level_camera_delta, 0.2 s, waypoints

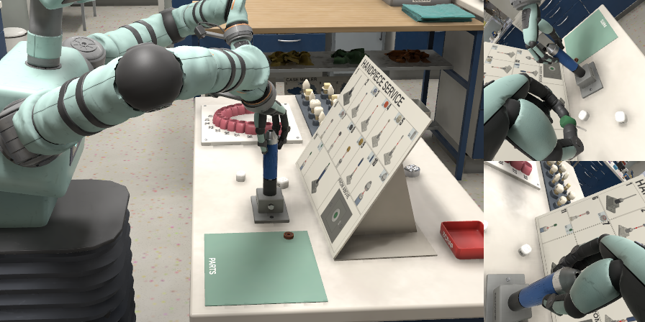R 55 498 1204, 0 100 0, 64 0 76, 24, tips 13 21 105, 20 58 105, 5 58 106. L 2 458 1412, 0 100 0, -40 0 92, 4, tips 15 -27 90, 16 -48 92, 5 -38 54. Base. Camera 642, 0 40 91, 100 0 0

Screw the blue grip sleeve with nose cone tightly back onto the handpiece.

R500500500500512500483t501514496i499494498m500492497 L500500500500500500496t500497499i500504498m500500500 B500500500
